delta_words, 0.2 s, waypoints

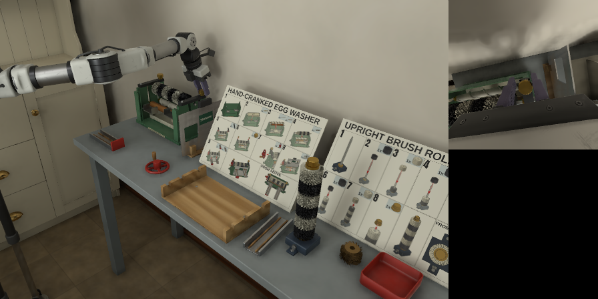R -87 561 1470, 25 94 23, 70 -1 -71, 32. Base. Camera 1529, 0 49 87, 100 0 0

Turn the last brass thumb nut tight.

R left 20 up 1 near 19 tipaway 0 close 1
